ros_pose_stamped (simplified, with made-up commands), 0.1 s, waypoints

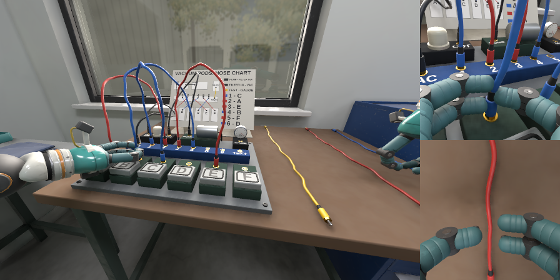R 486 -471 49, -2 0 -100, -14 -99 0, 14, tips 0 -16 130, 12 15 131, -12 15 131. L 566 207 67, 81 -55 -20, -55 -83 6, 1, tips 0 12 129, 12 -5 130, -12 -9 130. Base. Head 0 23. Camera 200 0 252, 92 0 -39, 0 -100 0
right_pose: {position: {x: 0.4858, y: -0.4710, z: 0.0494}, orientation: {x: -0.998, y: 0.068, z: 0.009, w: 0.000}}
right_gripper: {position: 0.0142}
right_thumb: {thumb_x: 0.0000, thumb_y: -0.0160, thumb_z: 0.1296}
right_index: {index_x: 0.0115, index_y: 0.0151, index_z: 0.1308}
right_middle: {middle_x: -0.0115, middle_y: 0.0154, middle_z: 0.1309}
left_pose: {position: {x: 0.5656, y: 0.2073, z: 0.0668}, orientation: {x: 0.748, y: -0.206, z: 0.597, w: 0.204}}
left_gripper: {position: 0.0015}
left_thumb: {thumb_x: 0.0000, thumb_y: 0.0118, thumb_z: 0.1289}
left_index: {index_x: 0.0115, index_y: -0.0045, index_z: 0.1301}
left_middle: {middle_x: -0.0115, middle_y: -0.0090, middle_z: 0.1298}
base: {forward: 0.0000, left: 0.0000, turn_left: 0.000}
head: {pan: 0.000, tilt: 0.403}

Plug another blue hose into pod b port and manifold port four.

right_pose: {position: {x: 0.4865, y: -0.4710, z: 0.0516}, orientation: {x: -0.998, y: 0.064, z: 0.008, w: 0.000}}
right_gripper: {position: 0.0141}
right_thumb: {thumb_x: 0.0000, thumb_y: -0.0161, thumb_z: 0.1296}
right_index: {index_x: 0.0115, index_y: 0.0157, index_z: 0.1310}
right_middle: {middle_x: -0.0115, middle_y: 0.0149, middle_z: 0.1310}
left_pose: {position: {x: 0.5647, y: 0.2083, z: 0.0584}, orientation: {x: 0.751, y: -0.206, z: 0.594, w: 0.203}}
left_gripper: {position: 0.0000}
left_thumb: {thumb_x: 0.0000, thumb_y: -0.0046, thumb_z: 0.1177}
left_index: {index_x: 0.0115, index_y: 0.0093, index_z: 0.1217}
left_middle: {middle_x: -0.0115, middle_y: 0.0033, middle_z: 0.1222}
base: {forward: 0.0009, left: -0.0002, turn_left: 0.000}
